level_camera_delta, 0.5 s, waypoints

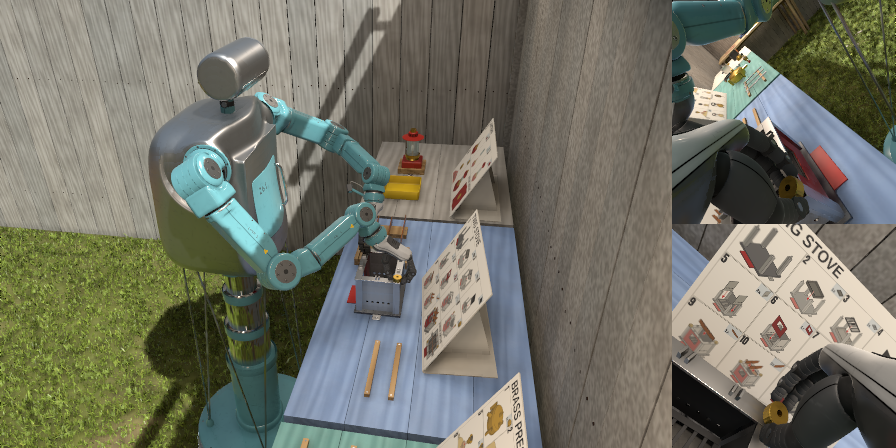R 146 936 1322, 0 100 0, 95 0 -30, 24, tips 15 27 124, 23 66 125, 6 66 125. L 65 936 1497, 0 100 1, 19 -1 98, 22, tips 17 -29 124, 24 -65 125, 6 -66 125. Base. Camera 1073, -2 50 87, 100 3 0

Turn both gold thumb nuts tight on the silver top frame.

R500500499500379501498t500502500i500499500m500499500 L499500499500380500501t500500500i500499500m500500500 B500500500
